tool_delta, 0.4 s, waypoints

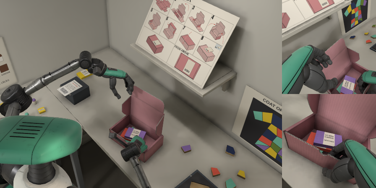R -44 1146 867, -28 93 25, 56 -5 83, 13, tips 15 33 124, 21 61 125, 4 61 125, -12 61 121, -28 63 109. L -68 890 967, 26 93 -27, -91 14 -39, 36, tips 16 -22 124, 21 -73 125, 5 -72 125, -13 -72 122, -28 -75 110. Base. Camera 1972, 0 68 74, 100 0 0

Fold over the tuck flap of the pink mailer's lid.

R500500500500500500501t500500500i500500500m500500500r500500500l500500500 L474412486507516446501t500500500i500500500m500500500r500500500l500500500 B500500500
